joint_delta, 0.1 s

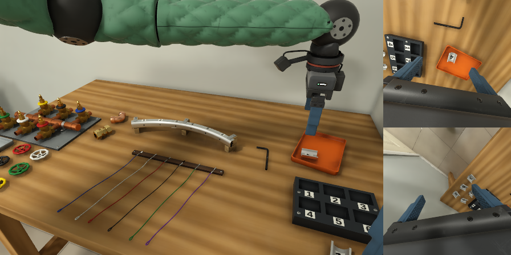R joints 44 45 -48 115 -117 107 -126, 685 -235 247, 0 0 -100, 0 100 0, 110. L joints 64 16 -65 56 59 -87 -16, 1000 103 142, 4 -1 -100, 77 63 2, 110. Torso joints 858. Camera 505 -200 433, 41 74 -53, 87 -50 -2

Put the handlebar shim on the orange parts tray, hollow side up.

done
